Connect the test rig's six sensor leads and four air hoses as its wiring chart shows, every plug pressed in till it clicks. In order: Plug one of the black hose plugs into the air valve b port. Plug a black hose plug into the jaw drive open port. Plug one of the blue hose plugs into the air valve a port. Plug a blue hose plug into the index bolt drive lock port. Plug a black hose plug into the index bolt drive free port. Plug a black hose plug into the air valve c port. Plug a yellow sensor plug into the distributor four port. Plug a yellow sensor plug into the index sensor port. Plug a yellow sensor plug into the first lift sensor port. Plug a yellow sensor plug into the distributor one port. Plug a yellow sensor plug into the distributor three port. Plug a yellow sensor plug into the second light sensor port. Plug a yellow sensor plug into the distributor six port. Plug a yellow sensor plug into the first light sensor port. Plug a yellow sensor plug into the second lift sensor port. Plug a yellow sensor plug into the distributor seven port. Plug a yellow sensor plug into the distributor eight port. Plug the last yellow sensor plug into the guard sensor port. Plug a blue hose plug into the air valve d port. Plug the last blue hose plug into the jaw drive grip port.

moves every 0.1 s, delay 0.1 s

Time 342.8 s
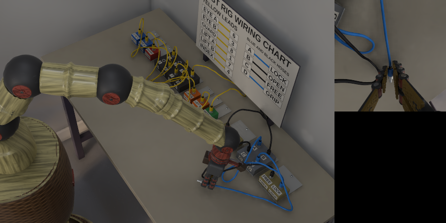C551 R536863464487599504469500405013e459731461

R498486500499500497500
R498473500499499493500
R497459501498497487500
R495454503497496482500
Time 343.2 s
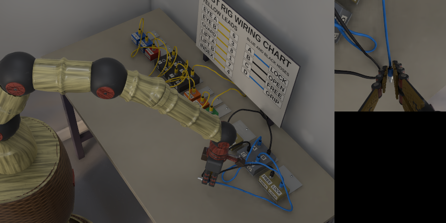C551 R536856464495600503470502404013e456725462

R498451507497497477500
R501454512499498475500
R506463519501497474500
R510471525502497473500
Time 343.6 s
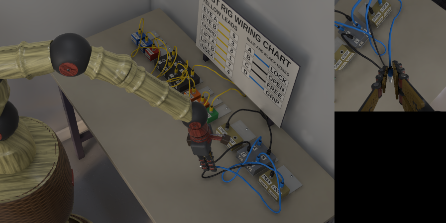C551 R535836468529596500476508403013e435706464

R512481528503497472500
R513487530504496471500
R513493531505495471500
R513497530505495472500
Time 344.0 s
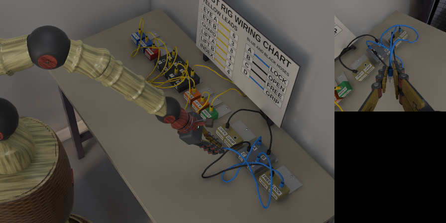C551 R541829480565576506487519403013e422703467

R512501528501491475500
R511502524497485479500
R510503521494479482500
R510505518493476484500
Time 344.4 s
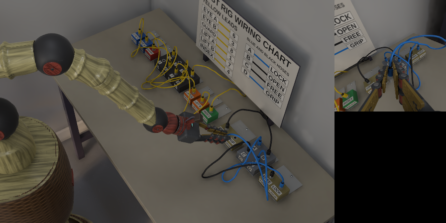C551 R547830491584551518510519402013e422712469

R511506518494475485500
R512508518496475485500
R514510519499475485500
R515513520502475485500
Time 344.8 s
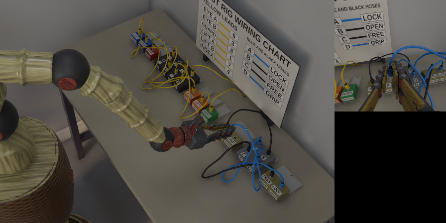C551 R552832500582534545547504412013e432722466

R515516518504476487500
R514520516505478490500e548549487
R513522514505481493500
R511524511504485495500
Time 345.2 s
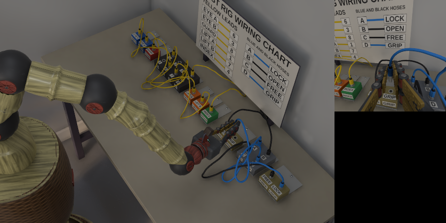C551 R559839508567518572573499432013e448740460

R506524507502492497500
R503523503501498499500
R500518501
R500512499
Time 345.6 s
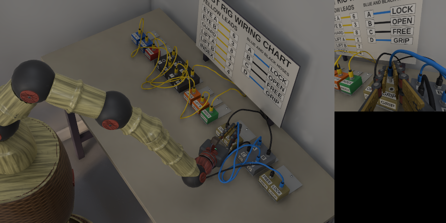C551 R562849512559513580580499440013e457755459

R500505499
R500502499
hold
hold
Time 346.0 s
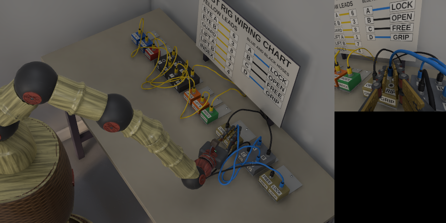C551 R562852511560513579580498440013e458758459

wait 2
R499501499500500499500
R500505499500500498500
R500506499
R500503500
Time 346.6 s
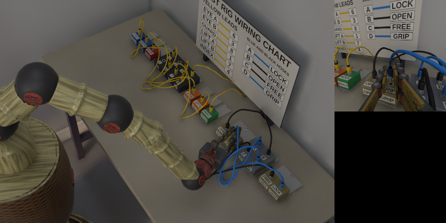C551 R562853511560513579580497440013e459760459

R499502500
R498502500
R498503500
R499504499
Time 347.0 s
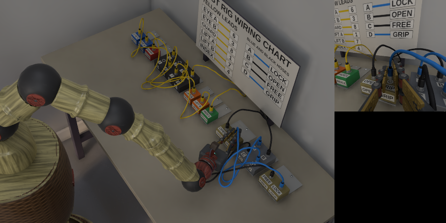C551 R562855511560512579580497440013e459762459

R499508499
R498511498
R498513498
R498515498
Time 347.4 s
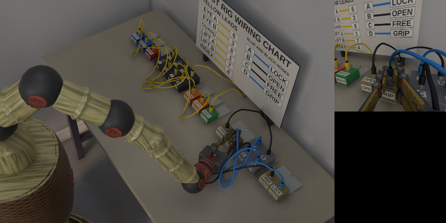C551 R562857511560511580580497440013e460764458

R498515498
R498510499
R498504499
R498498500
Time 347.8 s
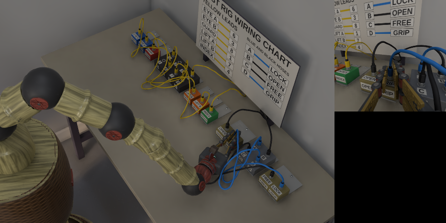C551 R562859511560509580580497440013e460767458

R498497500
hold
R498497499
hold
